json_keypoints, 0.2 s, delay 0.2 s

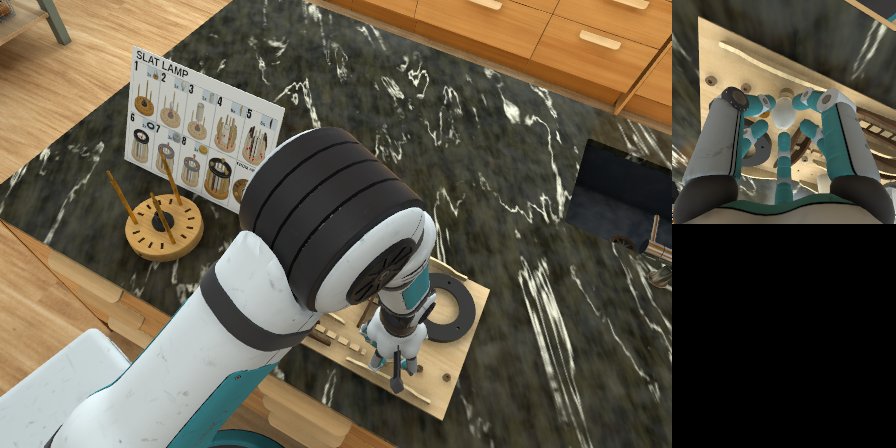R 517 -83 85, 6 -5 -100, 30 95 -3, 43, tips 0 -30 146, 28 -10 146, 17 24 146, -17 24 146, -28 -9 146. Base. Camera 190 -143 954, 45 32 -83, 66 -75 7
{"arm": {"points": [509.1, -76.4, 204.8, 506.9, -112.8, 86.2, 526.2, -52.5, 84.3], "thumb": [0.0, -29.9, 146.4], "index": [28.4, -9.5, 146.5], "middle": [17.4, 23.6, 146.4], "ring": [-17.3, 24.3, 146.4], "little": [-27.9, -8.9, 146.5]}, "base": [0.0, 0.0, 0.000]}

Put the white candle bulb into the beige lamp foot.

{"arm": {"points": [508.5, -76.2, 187.0, 508.3, -108.0, 68.3, 524.5, -57.2, 66.6], "thumb": [0.0, -24.9, 146.4], "index": [23.5, -7.7, 146.5], "middle": [14.4, 19.6, 146.4], "ring": [-15.3, 20.3, 146.4], "little": [-23.0, -7.8, 146.5]}, "base": [-0.2, 0.0, 0.000]}
